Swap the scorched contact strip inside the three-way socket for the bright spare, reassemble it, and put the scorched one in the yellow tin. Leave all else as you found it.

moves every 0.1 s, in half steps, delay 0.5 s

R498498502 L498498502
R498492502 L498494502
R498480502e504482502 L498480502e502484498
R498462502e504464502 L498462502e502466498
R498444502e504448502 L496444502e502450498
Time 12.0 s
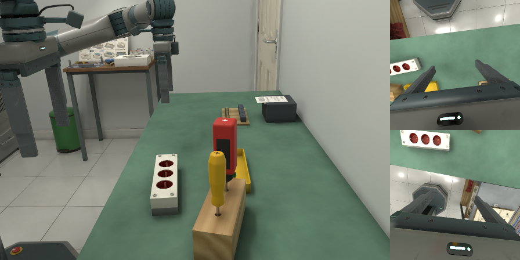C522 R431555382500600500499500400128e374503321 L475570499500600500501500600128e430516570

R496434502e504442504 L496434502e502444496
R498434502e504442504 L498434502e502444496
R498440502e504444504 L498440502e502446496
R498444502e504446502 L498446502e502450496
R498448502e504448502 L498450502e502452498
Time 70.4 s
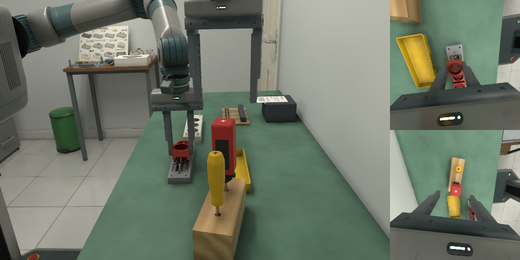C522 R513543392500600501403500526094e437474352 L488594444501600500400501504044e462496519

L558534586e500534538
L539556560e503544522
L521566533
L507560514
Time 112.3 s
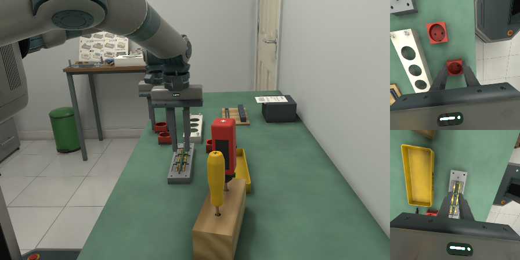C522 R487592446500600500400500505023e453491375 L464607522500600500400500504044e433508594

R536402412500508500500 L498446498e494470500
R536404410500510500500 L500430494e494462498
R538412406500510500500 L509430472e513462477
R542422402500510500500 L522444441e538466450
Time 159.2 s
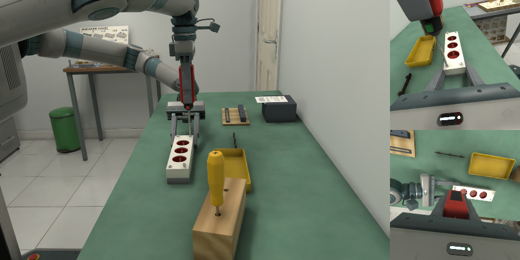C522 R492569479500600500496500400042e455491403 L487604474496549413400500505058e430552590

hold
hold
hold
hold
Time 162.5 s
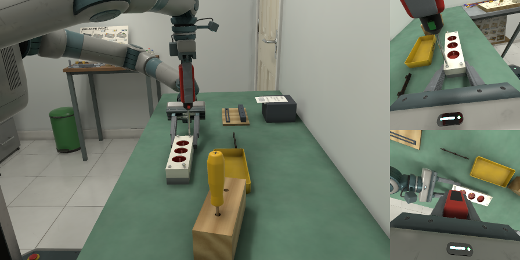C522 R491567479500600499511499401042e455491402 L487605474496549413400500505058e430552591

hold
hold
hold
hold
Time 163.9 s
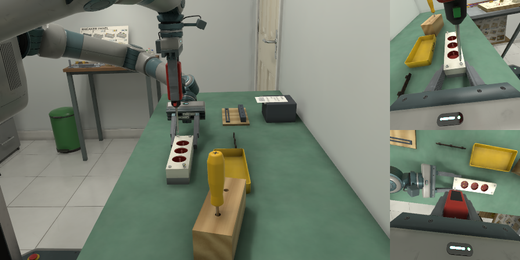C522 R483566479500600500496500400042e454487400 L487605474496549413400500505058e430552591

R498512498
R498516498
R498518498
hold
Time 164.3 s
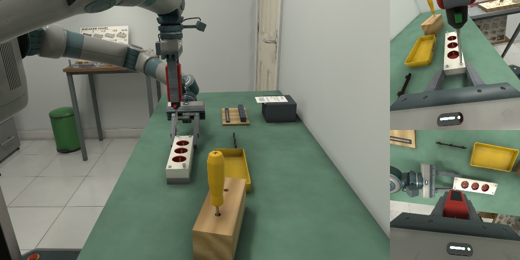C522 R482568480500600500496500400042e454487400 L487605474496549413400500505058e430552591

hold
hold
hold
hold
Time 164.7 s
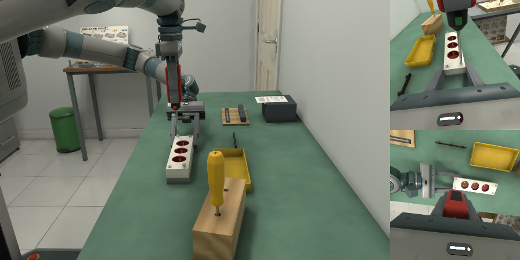C522 R482568480500600500496500400042e454488400 L487605474496549413400501505058e430552590

hold
hold
hold
hold
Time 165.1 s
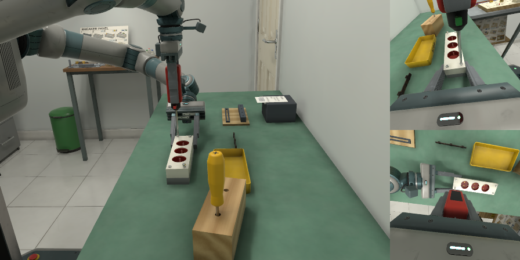C522 R482568480500600500496500400042e454488400 L487605474496549413400501505058e430552590

hold
hold
hold
hold
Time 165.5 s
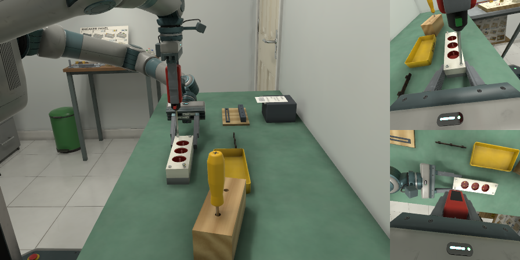C522 R482568480500600500496500400042e454488400 L487605474496549413400500505058e430552590

hold
hold
hold
hold
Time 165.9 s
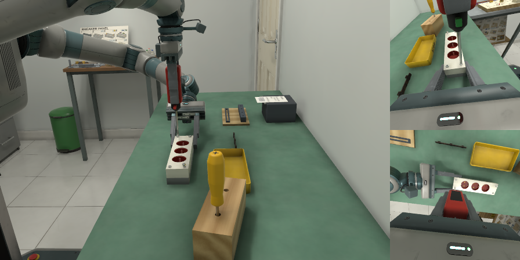C522 R482569480500600500496500400042e454488400 L487605474496549413400500505058e430552590

hold
hold
hold
hold
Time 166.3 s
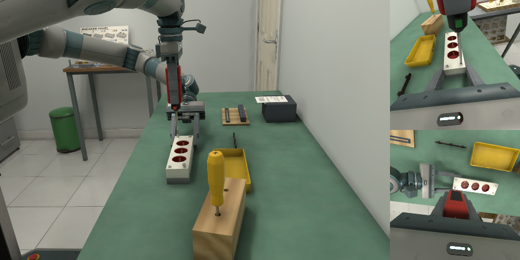C522 R482569480500600500496500400042e454488400 L487605474496549413400500505058e430552590

hold
hold
hold
hold
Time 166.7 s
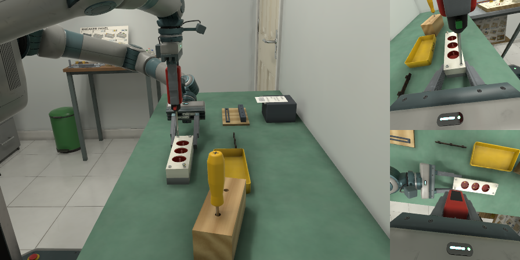C522 R482569480500600500496500400042e455489400 L487605474496549413400500505058e430552590

hold
hold
hold
hold
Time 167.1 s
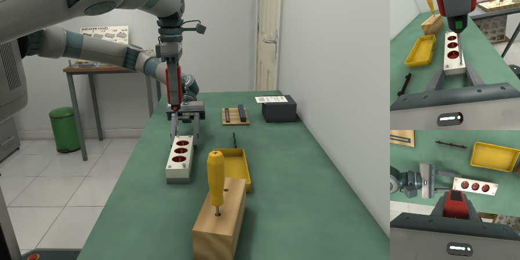C522 R482569480500600500496500400042e455489400 L487605474496549413400500505058e430552590

hold
L500502498
hold
hold
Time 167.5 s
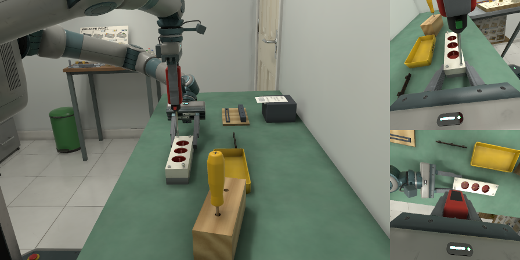C522 R482569480500600500498500400042e455489400 L487605474495549413400501506058e430552590

hold
R498504498
R498498498
R498498500500498500500
R498498500500488500500
R498498500500478500500
R498496500502476500500
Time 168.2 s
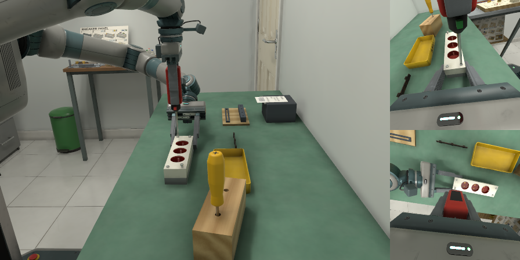C522 R482569480500600500498500400042e455489400 L487605474494549413400500507058e431552590

R498494498502482500500
R498490496
R498476490
R499466476500500500500
R504470444500504500500
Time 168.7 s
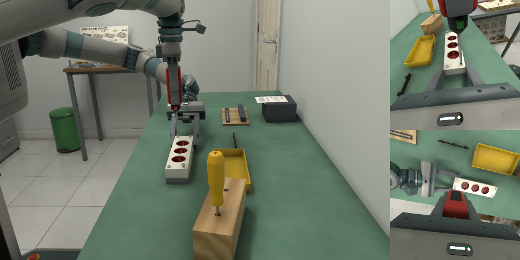C522 R482569480500600499504499400042e455489400 L487605474496549413400500505058e430552590

R510482413500508500500e493490428
R515494385500512500500e490496404
R515496373500512502500e486498397
R514496369500512502500e479500393
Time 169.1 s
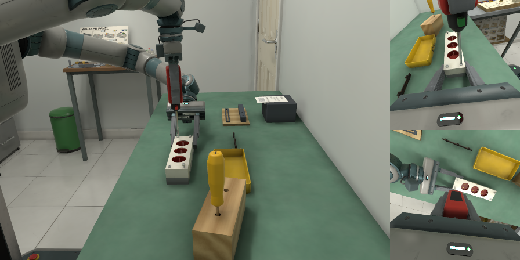C522 R482567479500600500512500401042e454488398 L487605474496549413400500505058e430552590

R514496369500512500500e475502395
R515496371500514500500e474508401
R513498379500512500500e472508411
R510502403498510500500
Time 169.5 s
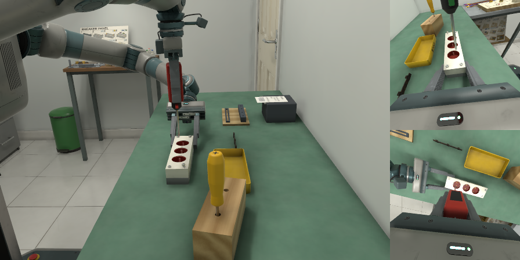C522 R484565467500600500508500400042e453487388 L487605474496549413400500505058e430552590

R507506430498506500500
R502504460498504500500
hold
hold
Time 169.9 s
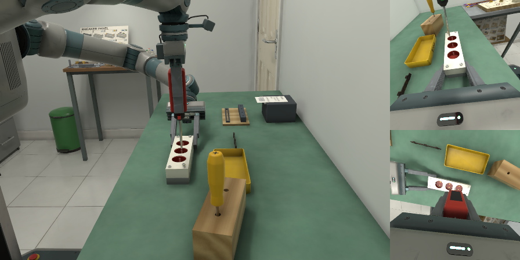C522 R488565445500600501501501400042e449487368 L487605474496549413400500505058e430552591

hold
hold
hold
hold
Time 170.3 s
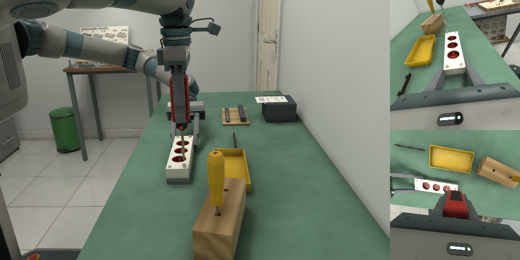C522 R489566431500600500496500400042e446488358 L487605474496549413400500505058e430552591

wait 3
R498504498500502500500
R498510498500504500500
R498514498
R498512498
R498514498
R498520498
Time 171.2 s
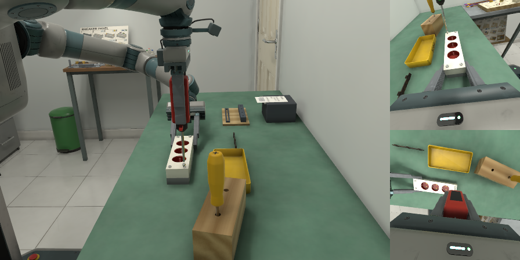C522 R489566430500600500496500400042e446488358 L487605474496549413400500505058e430552591

R500522498
hold
hold
hold
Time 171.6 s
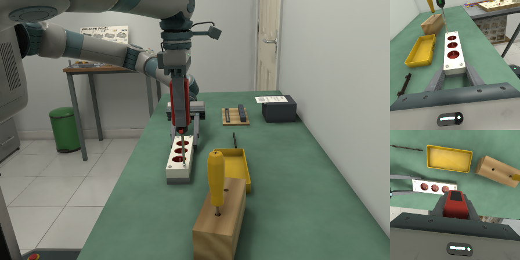C522 R489568430500600500494500400042e446489358 L487605474496549413400500505058e430552591

hold
hold
R498516498
hold
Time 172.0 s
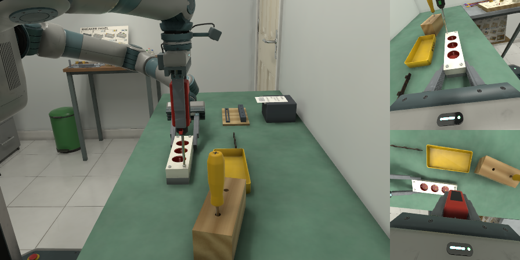C522 R490568430500600499494499400042e446489358 L487605474496549413400500505058e430552590

hold
hold
hold
hold
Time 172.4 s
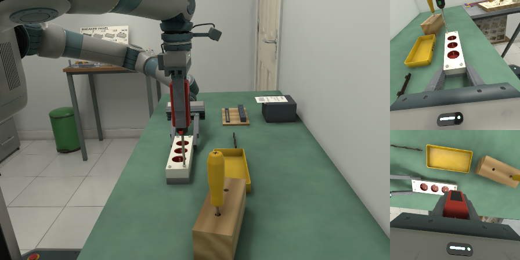C522 R490568430500600499494499400042e446489358 L487605474496549413400500505058e430552590

hold
hold
hold
hold
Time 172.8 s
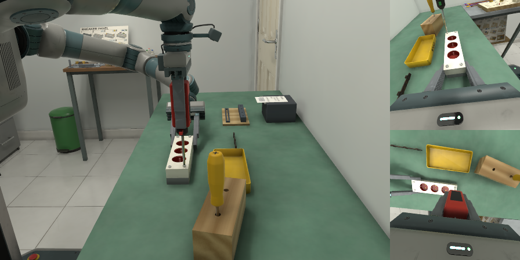C522 R490569430500600499494499400042e446490358 L487605474496549413400500505058e430552590

hold
hold
hold
hold
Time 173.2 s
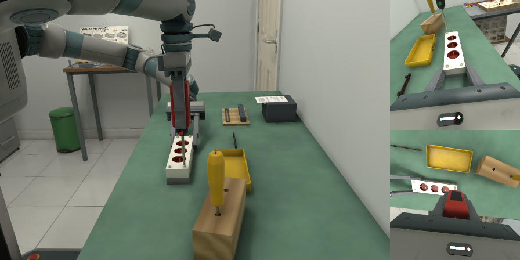C522 R490569430500600499494499400042e446490358 L487605474496549413400500505058e430552590

hold
hold
hold
hold
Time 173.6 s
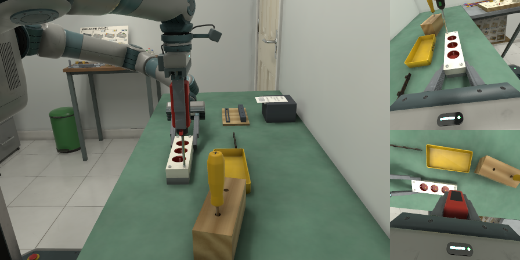C522 R490569430500600499494499400042e446490358 L487605474496549413400500505058e430552590

hold
hold
hold
hold
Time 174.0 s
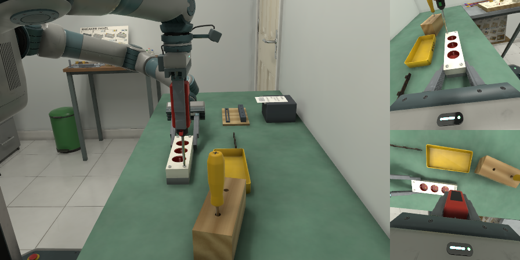C522 R490569430500600499494499400042e446490358 L487605474496549413400500505058e430552590

hold
hold
hold
hold
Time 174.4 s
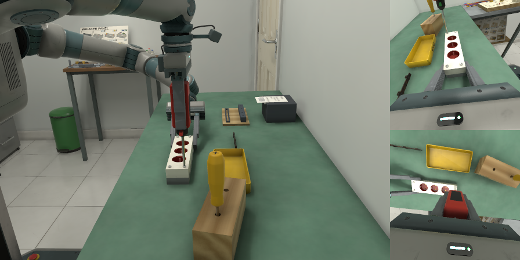C522 R490569430500600499494499400042e446490358 L487605474496550413400500505058e430552590

hold
hold
hold
hold
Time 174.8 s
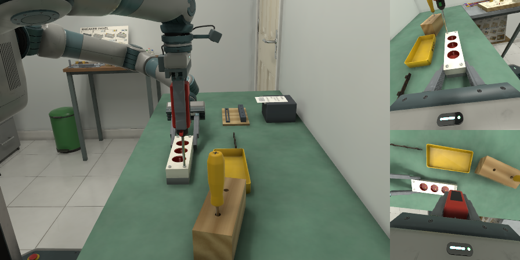C522 R490569430499600500495500400042e446490358 L487605474496550413400500505058e430552590

R498502498
R498498498502502498500
R498498498502494498500
R498498498502484498500
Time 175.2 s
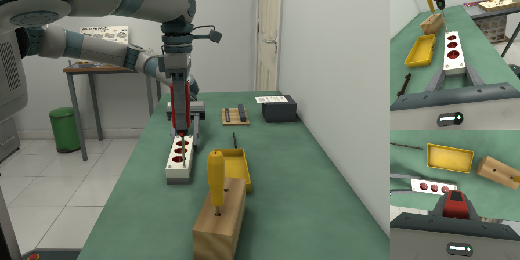C522 R490569430499600500496500400042e446490358 L487605474496550413400500505058e430552590

R498498500500476500500
R498496500500474500500
R498494500500482500500
R498488498
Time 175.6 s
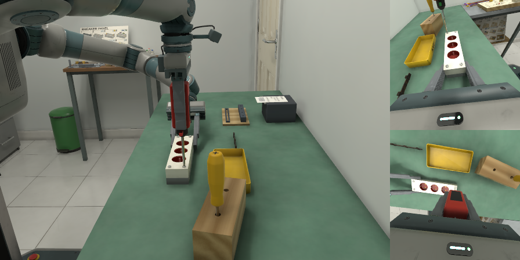C522 R489569430500600500495500400042e446490358 L487605474496550413400500505058e430552590

R498472498
R498454498e494476504 L498500498500498500527
R500442496e492470504
R502440492500502500500e492470504
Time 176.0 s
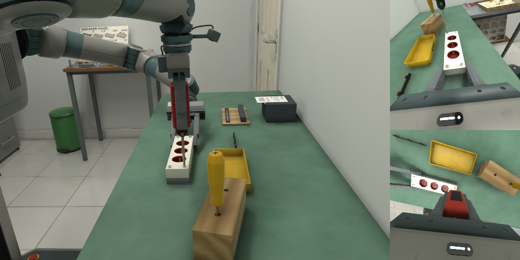C522 R490569430500600500508500400042e446491357 L487605474496550413400500505058e430552591

R503452486500514500500
R507466482500526500500 L498498498
R509478478500536500500
R513484473500542500500 L498496500
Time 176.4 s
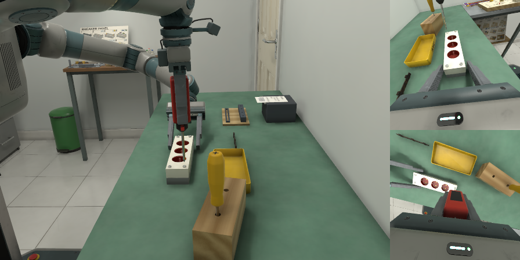C522 R490565430500600500511500401042e446489357 L487605474496550413400500505085e430552591

R515486469500544500500 L499480512
R517486467500546500500 L499462526
R515484467500546500500 L502446538
R515486467500546498500e492490492 L504442544
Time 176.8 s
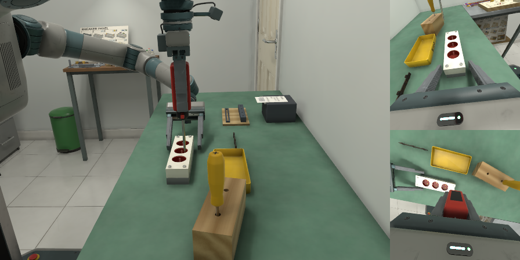C522 R491557428500600500501500400042e444484357 L487605474496550413400500504085e430552591

R517486467500546498500e492490492 L512448540506502500500
R517488467500546498500e494492494 L521458533514502499500
R517490465500546500500e496496496 L533472521524500499500
R517492465500546500500e496498496 L543486514536500498460e547434468
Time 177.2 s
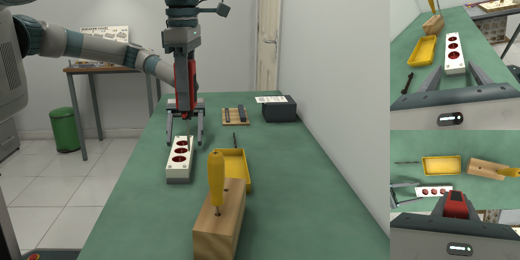C522 R494555423499600500474500403042e443483355 L487601477497550413400500504085e429550592

R517492465500546500500e498498496 L548494508542500496460e562430455
R517492465500546500500e498498496 L554498506546500496460
R517494465500546500500e498500496 L558502504546500496477
R517496467500546498500e498500496 L560502503548500496500
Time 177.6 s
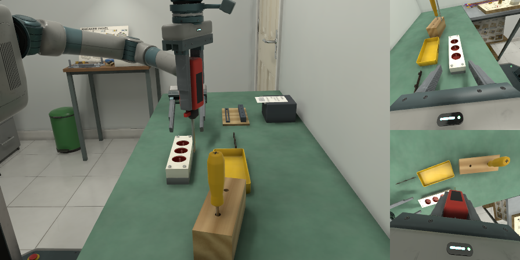C522 R497554417500600500449500414042e441481353 L490593484496554416400500505085e428544596

R517498467500546498500e498502496 L560500505548500498500
R515500467500546498500e500502498 L558498506548498496500
R515502467500546500500e500504498 L558498508546498496500
R515502467500546500500e502504500 L558498508546500496500
